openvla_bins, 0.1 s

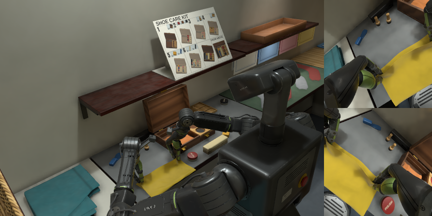R 70 234 1384, 23 95 20, -70 2 72, 0, tips 16 40 125, 24 50 126, 8 49 127, -10 43 56, -22 42 51. L -93 309 1273, 34 90 26, 51 5 -86, 0, tips 15 -39 124, 24 -49 125, 4 -46 124, -10 -43 56, -22 -42 51. Base. Camera 913, -6 -87 -48

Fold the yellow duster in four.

127 130 130 128 128 128 0 128 128 128 128 128 128 128 128 128 128 128 128 128 128 128 127 130 130 127 128 127 0 128 128 128 128 128 128 128 128 128 128 128 128 128 128 128 128 128 128
